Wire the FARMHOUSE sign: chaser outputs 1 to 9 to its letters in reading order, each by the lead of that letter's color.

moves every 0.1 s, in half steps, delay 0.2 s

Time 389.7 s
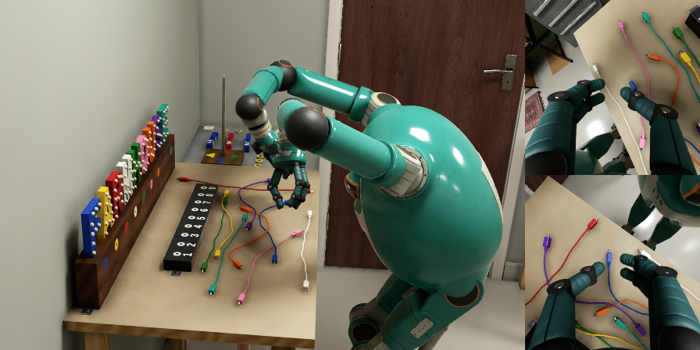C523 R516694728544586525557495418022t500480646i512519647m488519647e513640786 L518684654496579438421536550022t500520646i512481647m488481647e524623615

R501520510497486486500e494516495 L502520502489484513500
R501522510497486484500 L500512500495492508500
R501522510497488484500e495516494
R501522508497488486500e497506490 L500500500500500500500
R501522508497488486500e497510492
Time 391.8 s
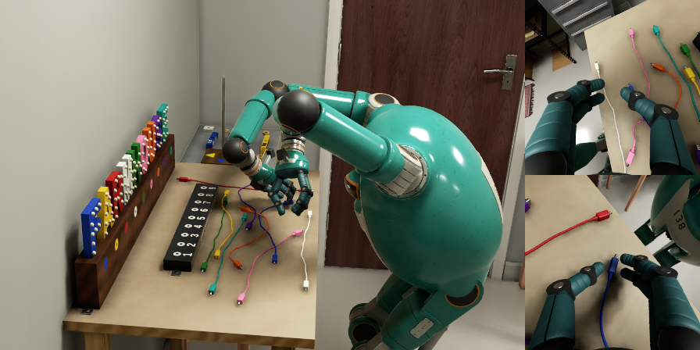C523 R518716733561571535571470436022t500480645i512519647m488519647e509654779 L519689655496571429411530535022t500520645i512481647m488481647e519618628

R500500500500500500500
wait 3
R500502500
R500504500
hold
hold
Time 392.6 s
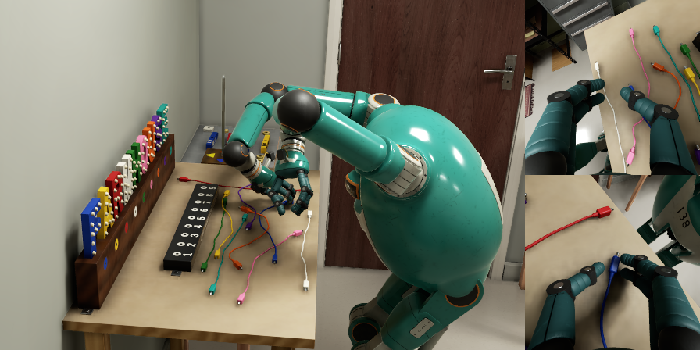C523 R518718733561571535571470437022t500480645i512519647m488519647e509656779 L519689655496571429411530535022t500520645i512481647m488481647e519618628

R502502500t500504500i500495500m500495500
R504500500
Rt500504500i500495500m500495500e500494498
R502500500t500504500i500495500m500495500
R500502500t500504500i500495500m500495500
Rt500504501i500495500m500495500
Rt500499501i500495500m500499500
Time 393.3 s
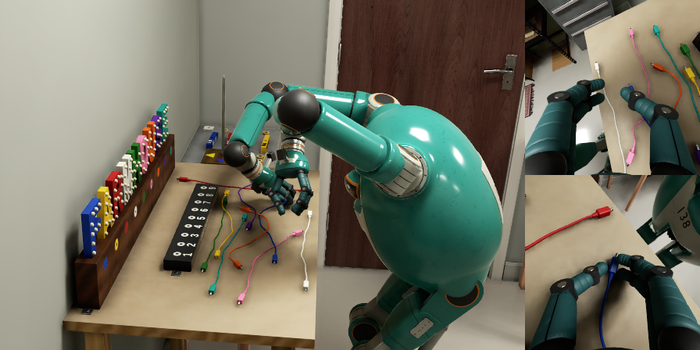C523 R518718733561571535572470437011t500485645i512513647m488513647e509655779 L519689655496571429411530535022t500520645i512481647m488481647e519617628

Ri500494500
Rt500506497i500496498m500494497
Rt500519491i500489494m500485493
R502498500t500528485i500483490m500478490
R508492501t500526485i500484491m500476488
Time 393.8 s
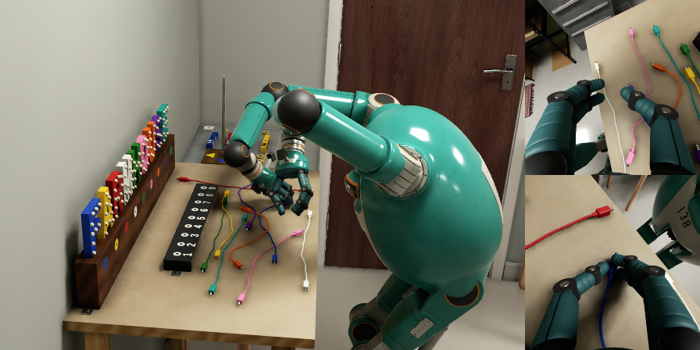C523 R518718733561571535572470437005t500487646i512506647m488512647e509655779 L519689655496571429411530535022t500520645i512481647m488481647e519618628

R518482500t500523487m500473487
R534470497496500504500t500522487m500471485
R545460496491500507500m500470485
R539462495483500513500t500523486i500488493m500470484e513458539
R527470494474498520500 L498502500
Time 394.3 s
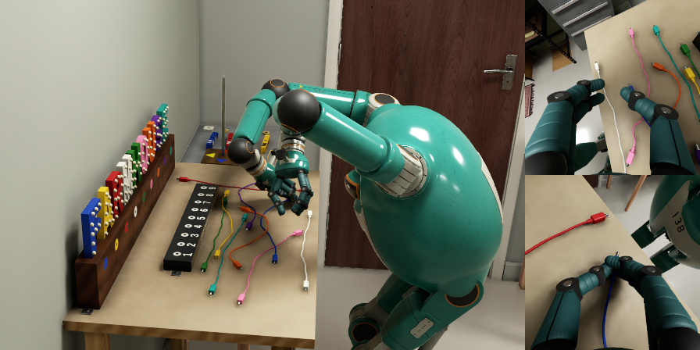C523 R522715733560572535572470437000t500493644i512498642m488513648e510652781 L519689655496571429411530535022t500520645i512481647m488481647e519618628

R514480495470498523500t500524485m500469483 L494510499
R506488497470498523500i500488493 L486522499
R502490496470496523500 L474542496e489508513
R503490494470496525500 L462560493e485512517
R503490494472496526500 L461568491e479526514
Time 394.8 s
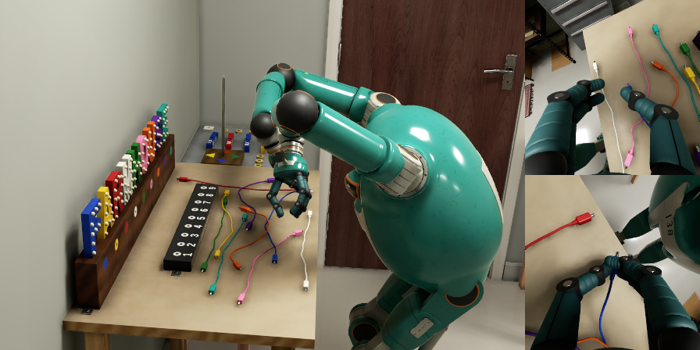C523 R528708731545587518578471445000t500493644i512497642m488513648e514644794 L518692655496571429411530535022t500520645i512481647m488481647e518619629

R503490494472496526500 L465566491
R502490496472496528500 L474550494
R504492496474496528500e530482551 L486534499
R504492496474496528500e530486547 L496520500
R505492494473496530500 L498510500
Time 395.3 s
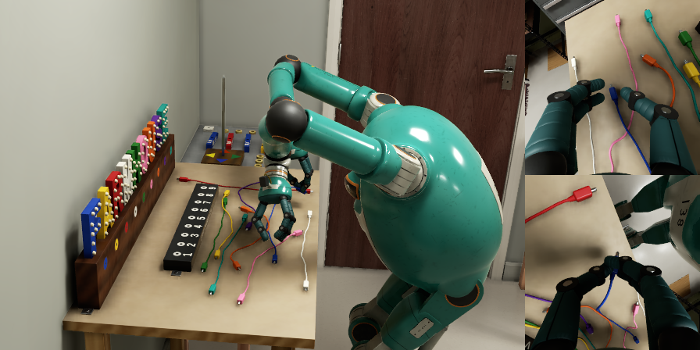C523 R528705729522597494587478456000t500493644i512497642m488513648e520640807 L509708653497571429411530535022t500520645i512481647m488481647e513626632

R504494496475496530500
R502494496477496528500
R502496498484496519500t500524486m500468482
R502500500493498509500
R500500500496500504500
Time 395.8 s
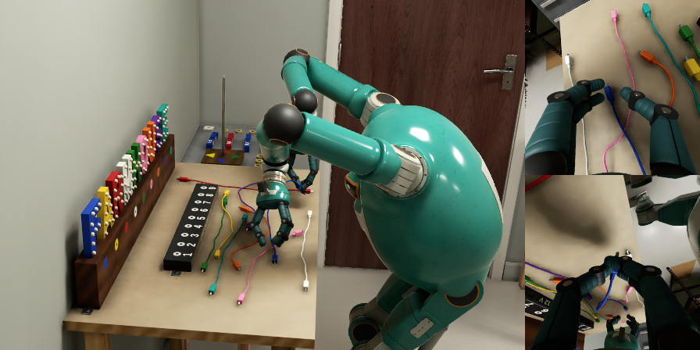C523 R529703727496596471593493463000t500493644i512497642m488513647e528638818 L508710653496571429411530535022t500520645i512481647m488481647e512627633

R504504496500496504500e488530499
R511506491502490504500e461594487 Le500500502
R507504493500492504500e455654482
R494496503494504505500e473676486 L500500500
R489496509494508503500e493622491
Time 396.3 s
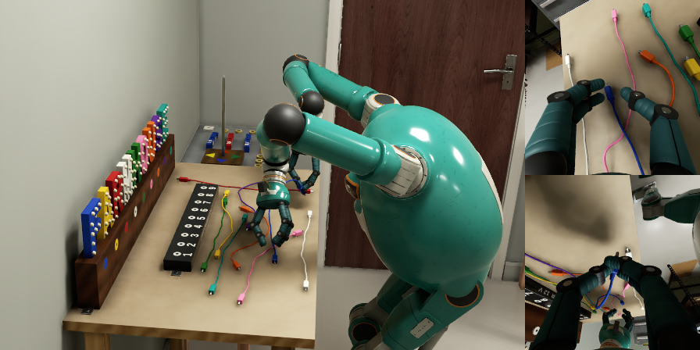C523 R530704726491594468595498467000t500493644i512497642m488513647e525647819 L508710653496571429411530535022t500520645i512481647m488481647e512627633

Re500548496
R498498500500502500500
hold
L500502500
Rt500523487m500467481 L506510499500498500500
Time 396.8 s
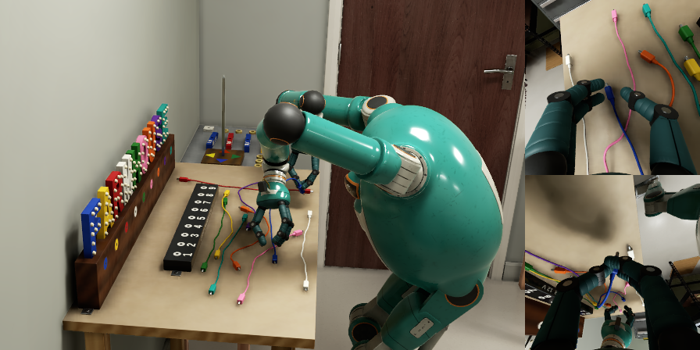C523 R529703727488593465593498465000t500493644i512497642m488513647e522672818 L508710653496571429411530535022t500520645i512481647m488481647e512627633

L512520495500496500500
L513528493500496500500
L511528493500496500500
L506524497
L504518498
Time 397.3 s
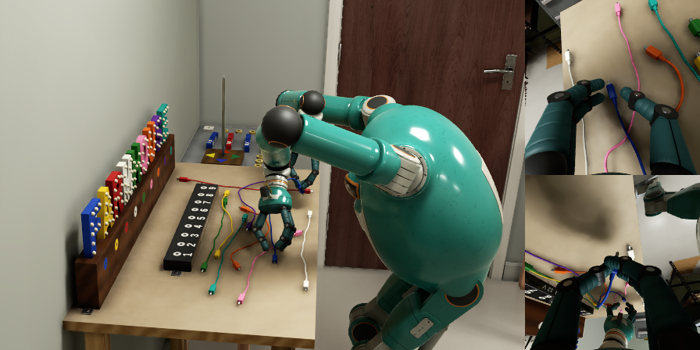C523 R529703727488593465593498464000t500493644i512497642m488513647e522672817 L510714652498571429410530533022t500520645i512481647m488481647e511629633

hold
L500502500
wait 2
L500504500
L500506500
L500506500
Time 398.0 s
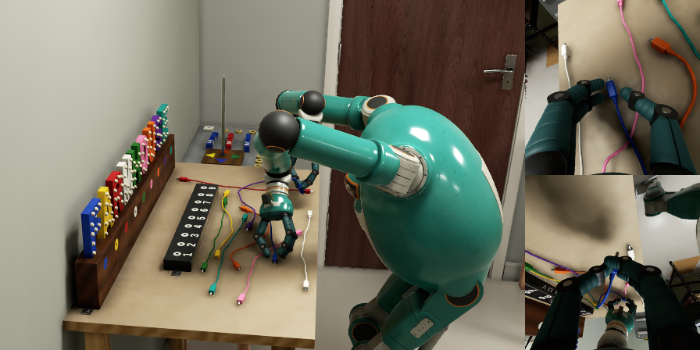C523 R529703727488593465593498464000t500493644i512497642m488513647e522672817 L511718652499571429410530532022t500520645i512481647m488481647e509632633

Lt500502501
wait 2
Rt500523487m500467480 L502502498t500497501i500505500m500505500
R500500500 L502502496
Lt500496501i500506500m500506500
L500502496t500495500i500506500m500506500
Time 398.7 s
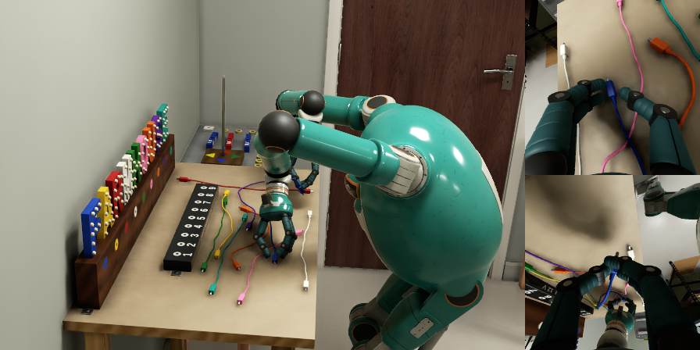C523 R529703727489593465593498464000t500492644i512497642m488512647e522672817 L511718652498571429410530532017t500517645i512483647m488483647e509632634

Lt500495500i500506500m500506500
Lt500495500i500506500m500506500
Lt500501500i500506500m500501500
Lt500498499i500501499m500503498
Lt500487494i500508496m500512495
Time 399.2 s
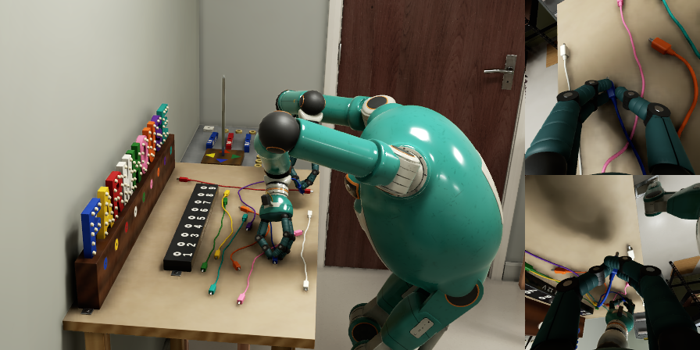C523 R529703727488593465593498464000t500492644i512497642m488512647e522672817 L511718651498571429410530532005t500512646i512491647m488488648e509632633

Lt500475487i500516491m500521490
Lt500473484i500518490m500524488
R500498500 L500490500t500482490i500509495m500522490
R500496500 L500474500t500489495i500501499m500518492
R496490496500500502500 L496448498502504500500t500491496
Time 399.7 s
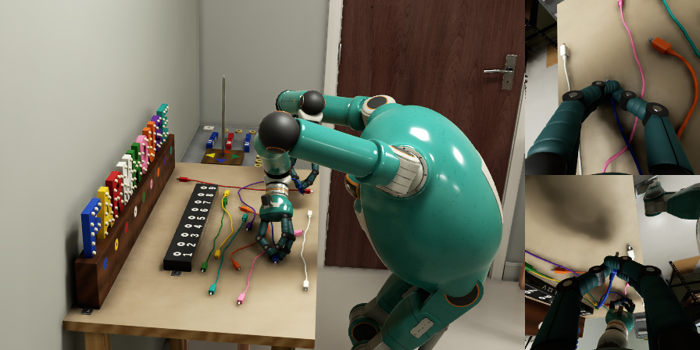C523 R529703727489593465593498464000t500492644i512497642m488512647e522672817 L511718651499571429410530532000t500507644i512502642m488487648e509632633

R489486487498500504500t500522488m500466480 L489428493504510498500i500501500
R476482472497502506500 L473420484506520497500
R460482456495504508500 L456426472510530495500
R445482439495504510500 L441442463510534495500e559480421
R436480428495502512500 L430456456508536495500e555496426
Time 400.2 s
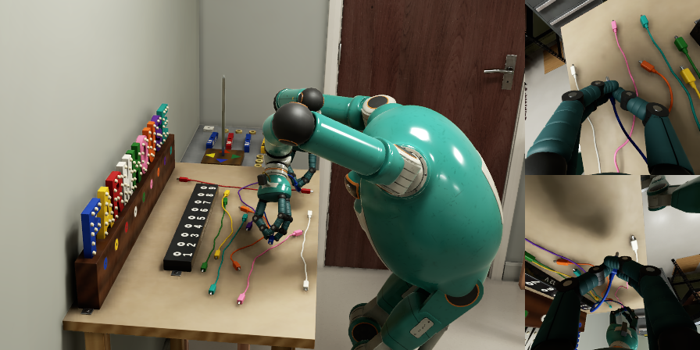C523 R525699723485592464593501463000t500492644i512497642m488512647e520670815 L506702649492574433415530543000t500508644i512500643m488487648e517624625

R430482424495502512500 L424466453508538497500t500488494i500503498m500519491e550508432
R428484424493504509500 L424472451508538497500
R430486424493504509500 L424474451506538499500t500485492i500505497m500521490
R430488424493504511500 L422478453504540498500t500482490i500507496m500524488
R430490424495504512500 L422480453504540500500t500480489i500509495m500526487
